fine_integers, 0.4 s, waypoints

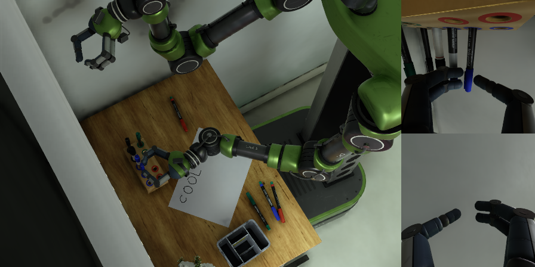R 675 -192 614, 78 57 -26, -49 82 31, 22, tips 0 -20 130, 12 19 130, -12 19 130. L 629 -52 122, 94 -34 -1, 34 94 3, 17, tips 0 18 130, 12 -16 131, -12 -16 131. Base. Camera 680 572 1962, -14 -33 -93, -91 40 -1
67526,-19173,61411,-2870,18618,6617,2247,0,-2037,12952,1151,1916,13043,-1151,1924,13049,62884,-5236,12168,3026,15570,-2462,1651,0,1758,12961,1152,-1590,13059,-1151,-1615,13065,0,0,0

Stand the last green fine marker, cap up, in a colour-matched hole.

67530,-19101,70850,-2871,18625,6613,2294,0,-2049,12969,1151,1945,13057,-1151,1983,13058,63074,-5015,22684,2936,15673,-2426,1678,0,1793,12959,1151,-1551,13057,-1152,-1628,13058,-3,1,1
